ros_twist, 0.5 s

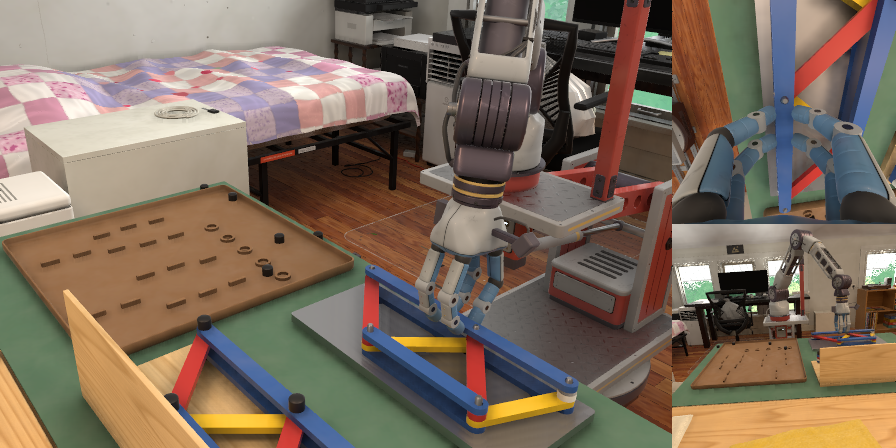R 814 335 55, 12 1 -99, 99 2 12, 15, tips 19 -15 146, 18 16 146, -18 16 146, -18 -15 146. Base. Camera 1381 802 508, -57 -71 -42, -78 62 1

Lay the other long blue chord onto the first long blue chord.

twist: {linear: {x: 0.000, y: 0.000, z: -0.010}, angular: {x: 0.00, y: 0.00, z: 0.00}}
gripper: {position: 0.018}
thumb: {thumb_x: 0.000, thumb_y: -0.026, thumb_z: 0.009}
index: {index_x: 0.000, index_y: 0.035, index_z: 0.013}
middle: {middle_x: 0.000, middle_y: 0.035, middle_z: 0.013}
ring: {ring_x: 0.000, ring_y: -0.034, ring_z: 0.013}
cmd_vel: {linear: {x: 0.000, y: 0.000}, angular: {z: 0.000}}
